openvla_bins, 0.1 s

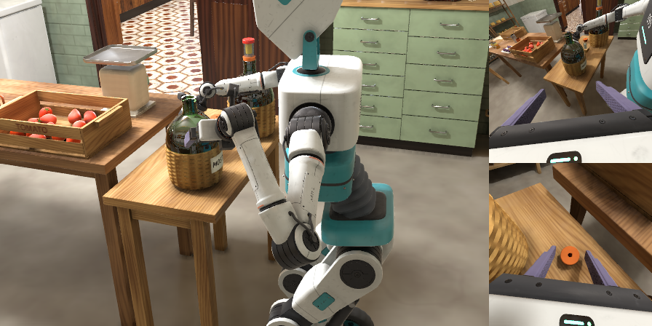R -271 -51 2222, -53 84 14, -40 -39 83, 74. L -79 -56 1540, -25 15 96, 96 -5 26, 128. Base. Camera 1693, -5 -89 -45

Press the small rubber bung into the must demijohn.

128 128 128 128 128 128 147 128 128 128 128 128 128 255 128 128 128
